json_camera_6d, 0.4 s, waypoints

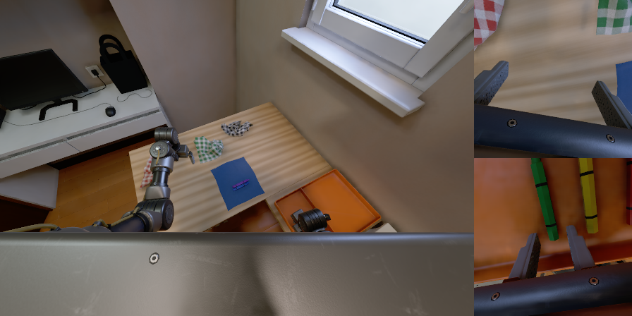R 290 322 744, 11 47 87, 46 76 -47, 35. L -291 19 831, 0 53 85, 100 0 0, 110. Base. Head 0 58. Camera 829, 0 -53 -85
{"right": {"position": [0.290, 0.322, 0.744], "rotation": [0.881, -0.454, 0.132, 0.459, 0.756, -0.467], "gripper": 0.035}, "left": {"position": [-0.291, 0.019, 0.831], "rotation": [0.000, -0.849, 0.529, 1.000, 0.000, 0.000], "gripper": 0.110}, "base": [0.000, 0.000, 0.000], "head": [0.000, 1.014]}

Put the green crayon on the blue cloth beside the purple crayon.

{"right": {"position": [0.292, 0.326, 0.752], "rotation": [0.885, -0.434, 0.168, 0.460, 0.754, -0.469], "gripper": 0.032}, "left": {"position": [-0.291, 0.019, 0.831], "rotation": [0.000, -0.849, 0.529, 1.000, 0.000, 0.000], "gripper": 0.110}, "base": [0.000, 0.000, -0.001], "head": [0.000, 1.013]}
